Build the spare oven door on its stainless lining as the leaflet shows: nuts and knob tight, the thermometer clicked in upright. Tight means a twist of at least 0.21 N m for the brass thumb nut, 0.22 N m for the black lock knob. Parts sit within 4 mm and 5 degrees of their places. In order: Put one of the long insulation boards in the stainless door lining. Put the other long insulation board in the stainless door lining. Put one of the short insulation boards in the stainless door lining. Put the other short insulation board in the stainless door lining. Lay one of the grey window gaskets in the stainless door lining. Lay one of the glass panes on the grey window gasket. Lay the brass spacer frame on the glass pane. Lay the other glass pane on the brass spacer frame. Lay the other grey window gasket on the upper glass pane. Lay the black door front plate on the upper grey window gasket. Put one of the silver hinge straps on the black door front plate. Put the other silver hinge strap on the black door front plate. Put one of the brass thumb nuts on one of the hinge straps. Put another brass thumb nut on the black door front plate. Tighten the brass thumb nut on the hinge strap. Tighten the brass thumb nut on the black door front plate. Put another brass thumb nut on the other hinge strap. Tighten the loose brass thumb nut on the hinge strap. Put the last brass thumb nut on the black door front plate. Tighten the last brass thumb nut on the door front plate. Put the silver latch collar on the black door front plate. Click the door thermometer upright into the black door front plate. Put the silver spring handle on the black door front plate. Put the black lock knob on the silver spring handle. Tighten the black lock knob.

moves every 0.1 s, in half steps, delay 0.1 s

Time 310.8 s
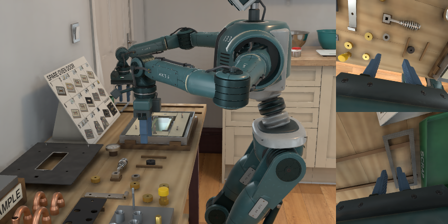C516 R446629747500600500401500514024e519559753 L481610559500600500513500599053e537560509

hold
R500516500
R500530500500502500500
R500536498
R500530498500500500476
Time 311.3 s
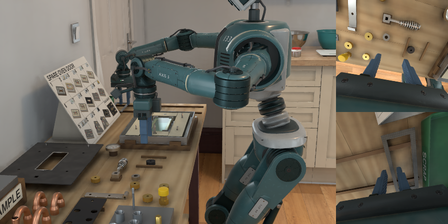C516 R446634747500600500401500515024e519560753 L481610559500600500513500599053e537560509

R500518498
R500506500
hold
hold
hold
R504498500
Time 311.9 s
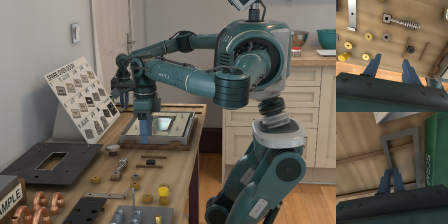C516 R446637747500600500401500514009e518562752 L481610559500600500513499599053e537560509

R520482499
R544464495
R581462489
R611470479
R620476456e590480555
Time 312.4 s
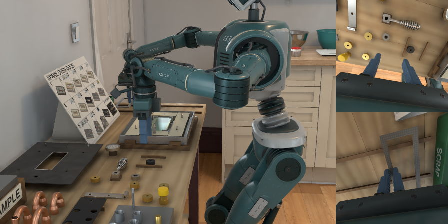C516 R458631745500600501401500514009e527558759 L481610559500600501513499599053e537560509

R610476431e570484536
R588478404500500498500e537488514
R567478388
R548480377
R536480370
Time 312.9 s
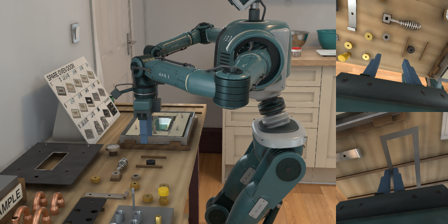C516 R480625726499600500401499514009e541555767 L481610559500600500513500599053e537560509

R530480366
R528482366e423486455
R528482368
R528480368
R528480368
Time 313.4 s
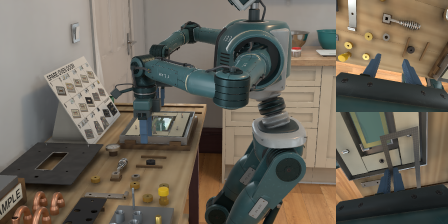C516 R488620692500600500401500514009e523552757 L481610559500600500513500599053e536560509

R528482370
R526494378e428490404
R523510390e440498408
R515530427e462516434
R508544463 Le500492500
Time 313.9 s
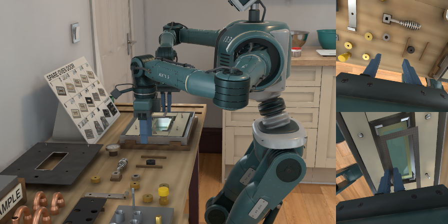C516 R495618659500600501401500514009e503551733 L481610559500600500513500599053e536560509

R501538490498500502500
R500524498
hold
hold
hold
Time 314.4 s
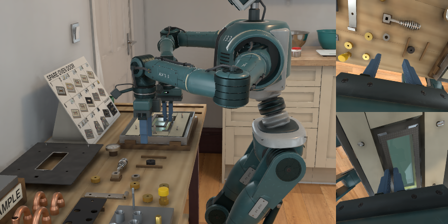C516 R496625654500600500401500514009e501555728 L481610559500600500513500599053e537559509

hold
R500502500
R500506500
R500510500
R500510500
R500512500
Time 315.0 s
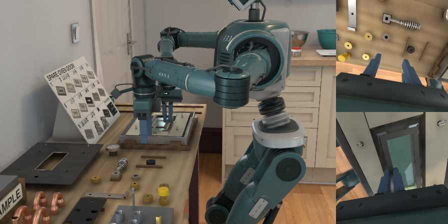C516 R496626655500600500401500514009e500555728 L481610559500600500513499599053e537559509

R500512500
R500508500
R500504500
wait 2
R500502500500500500514
R500502500500500500509
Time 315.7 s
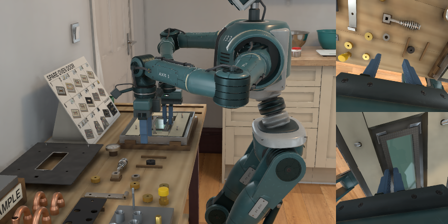C516 R496628655500600500401500514009e500557728 L481610559500600500513500599053e537559509

hold
hold
R502496500
R502480500
R500460500
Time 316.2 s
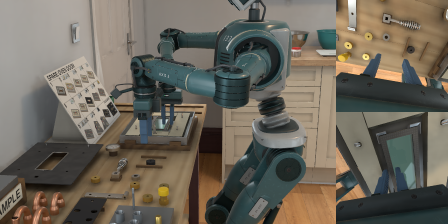C516 R496628655500600500401500514018e500557728 L481610559500600500513499599053e537559509

R500454500
R500460500
R500478500
hold
R500500500
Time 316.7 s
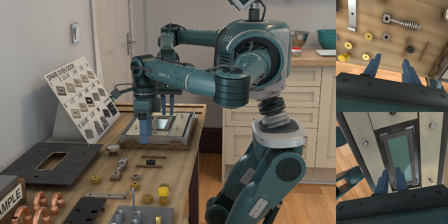C516 R496619655499600500401499514018e501552729 L481610559500600500513499599053e537559509

hold
B500500498
B500500488
B500500472
B500500454
B500500441
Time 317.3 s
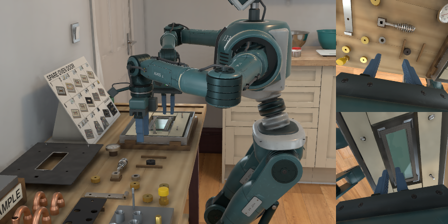C516 R497619659500600500402500519018e504552731 L477610564500600501518499598053e532559510

B500500436
B500500438
B500500448
B500500464
B500500483
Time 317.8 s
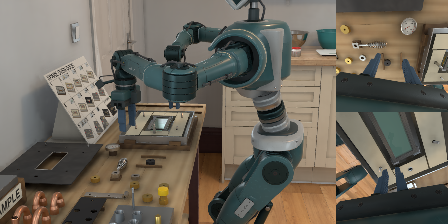C516 R504619676500600500408500539018e526552745 L464610587500600500538500592053e506559523

hold
hold
hold
hold
R500496525 L475506496500516500469
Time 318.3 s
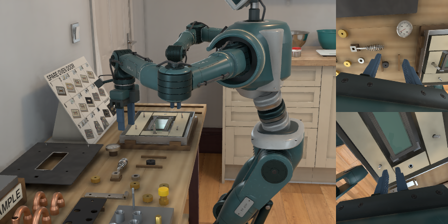C516 R504619677500600500409500541018e529552747 L464610589500600500540500592053e503559526

R502490554 L447512489498534501500
R503486586 L416518483498552501500
R506482606 L395522480500564500500
R506480619 L383524476500572500500
R507478623 L381524476501576502500
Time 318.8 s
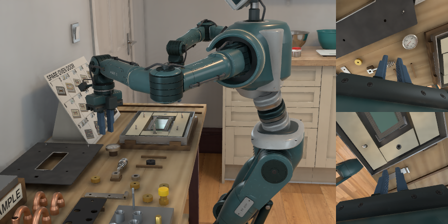C516 R505616696499600500409499541018e541551758 L445614585501600500572499569022e497561530

R507480621501500497500 L381526476499576503500
R504480619e590492538 L381526476499574503500
R503480618e582492528 L386526477499572503500
R506480612 L393526479501566502500
R505482611 L418528484501550502500
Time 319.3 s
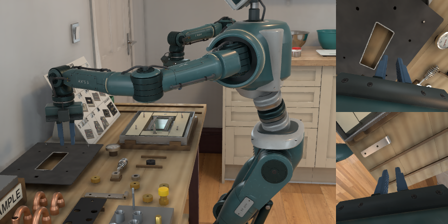C516 R506611724500600500409500541018e566550770 L417620579501600500599499516022e484564546

R505484611 L446530492499534504500
R505498592 L471522495499518504500
R502510561 L489510498
R500514530
hold
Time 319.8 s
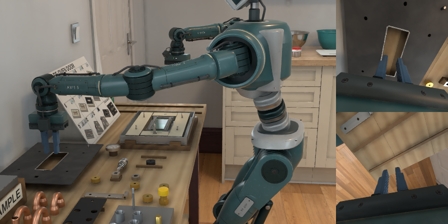C516 R508609750500600500409500541018e579551773 L405626576500600500599500488022e478566559

R501502502
hold
hold
L500512500
L500526500500502500500
L498536501
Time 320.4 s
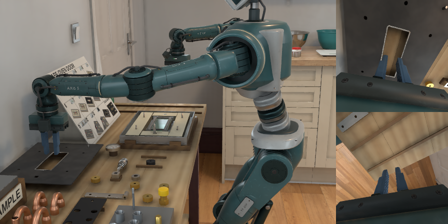C516 R508610750500600500409500541018e579552773 L405627576500600500599500488022e478567559

L498536501
L500526500
L499512498500500500526
hold
hold
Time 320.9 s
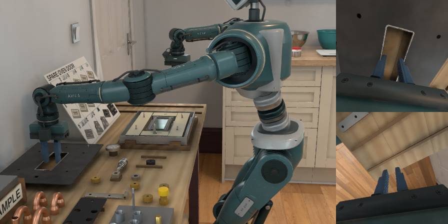C516 R508610750500600500409500541018e579552773 L405634576500600500599500487029e478570560

hold
L500494500
L500474500e501480491
L504446501
L526420495
L554414491
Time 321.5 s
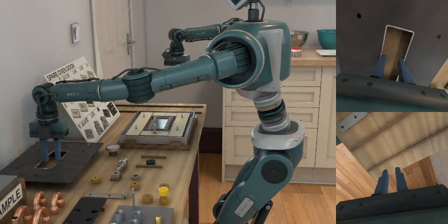C516 R507610750500600500409500541018e579552773 L405631576500600500599500487029e478567559

L579438483
L595464481500500500500
L603482478
L605486480
L606486482
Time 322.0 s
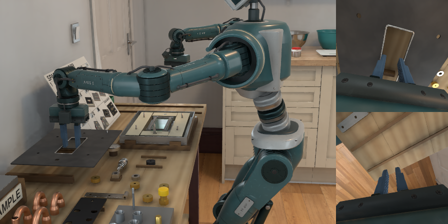C516 R507610750500600500409500541018e579552773 L422620573500600500599500488029e491563537

L605486486
L605484497
L603484510
L598484531
L589484549
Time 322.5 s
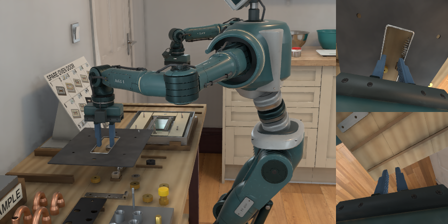C516 R507610750500600500409500541018e579552773 L452618570499600500599501488029e509559522

L576486571
L562486584
L547486596e446506534
L535486600500502500500e435512544
L530486602e427516558
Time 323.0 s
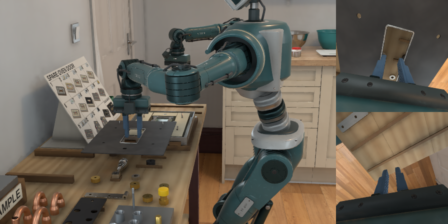C516 R508610750500600500409500541018e579552773 L470617588500600500599500488029e506560523

L530488602e427516564
L528486603
L528486603
L528486603
L527486601
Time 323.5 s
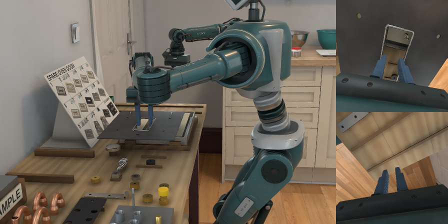C516 R507610750500600500409500541018e579552773 L477616615500600499599500488029e487564541

L529486600
L530486602
L529488600e464498602
L527488601e472496601
L524494585e483498589
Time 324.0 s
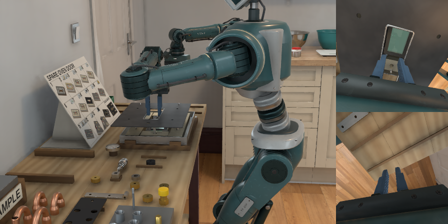C516 R507610750500600500409500541018e579552773 L484615641500600499599500488029e475567568

L518502564
L509506533
L504502511
L500498500
hold
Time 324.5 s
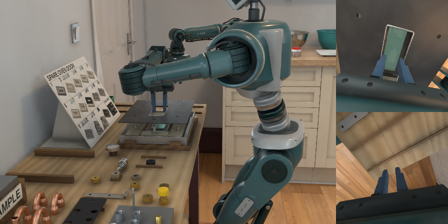C516 R507610750500600500409500541018e579552773 L488617655500600499599500488029e472568583

L500492500
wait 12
L502494499
L502498499
L504502499
L502502499
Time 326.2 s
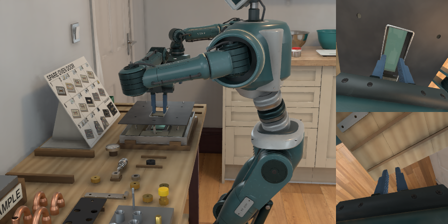C516 R508610750500600500409500541018e579552773 L488618655500600500599500487029e472569583

L502502499
L501502502
L501504502
L501504502
L502502499
